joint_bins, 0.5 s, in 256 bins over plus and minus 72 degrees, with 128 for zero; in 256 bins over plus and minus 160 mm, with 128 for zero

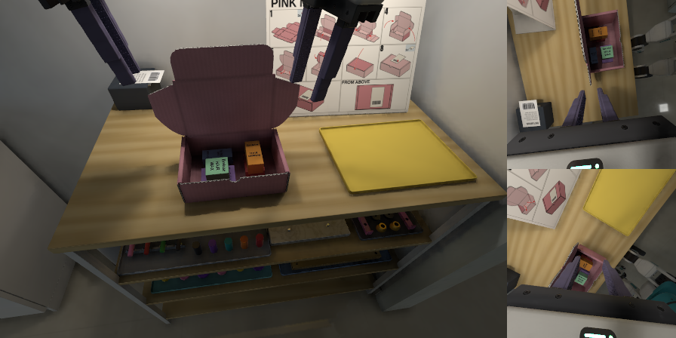R joints 107 30 -83 74 -76 104 -63, 528 -161 206, 2 11 -99, -94 -34 -6, 55. L joints 122 16 -122 47 -44 92 -65, 587 152 221, -1 -18 -98, -100 2 0, 29. Torso joints 256. Head -8 48. Camera 148 -11 423, 66 -9 -74, -14 -99 0

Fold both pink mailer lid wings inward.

129 117 127 99 129 129 142 110 126 124 129 124 128 128 129 59 128 128 128
